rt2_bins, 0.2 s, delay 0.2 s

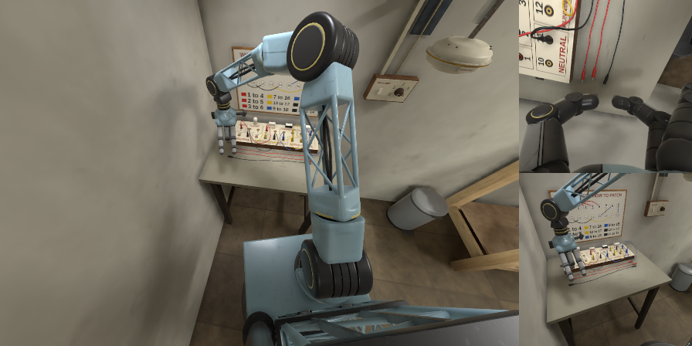R 723 271 149, -5 -1 -100, -100 7 5, 20, tips 0 -23 158, 30 125 157, 0 20 160, -30 125 157. Base. Camera 12 195 786, 58 -7 -81, -12 -99 0

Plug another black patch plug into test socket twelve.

0 128 129 108 128 129 126 222 128 128 128 128 128 128 128 128 128 128 128 128 128 128 128
